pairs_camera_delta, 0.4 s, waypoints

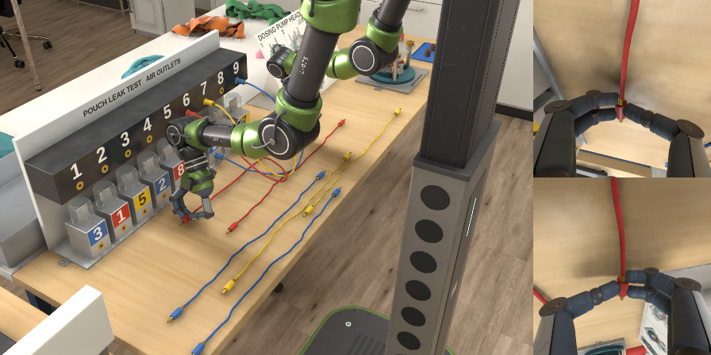R 122 -197 1909, 7 57 82, -84 -40 35, 5, tips 0 -10 125, 12 12 130, -12 12 131. L -205 110 1491, -26 88 40, 84 41 -36, 4, tips 0 9 125, 12 -11 131, -12 -13 131. Base. Camera 971, -2 -81 -58

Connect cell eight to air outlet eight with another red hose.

R: position x=+64 y=-30 z=-80 rotation rx=+2.3 ry=-7.4 rz=-1.8 grip=-5 thumb thumb_x=+0 thumb_y=+20 thumb_z=-15 index index_x=+0 index_y=-19 index_z=-12 middle middle_x=+0 middle_y=-20 middle_z=-14 | L: position x=+69 y=-32 z=-76 rotation rx=+6.2 ry=+1.8 rz=+10.6 grip=-4 thumb thumb_x=+0 thumb_y=-19 thumb_z=-15 index index_x=+0 index_y=+20 index_z=-14 middle middle_x=+0 middle_y=+21 middle_z=-15 | base forward=+0 left=+0 turn_left=+0.0
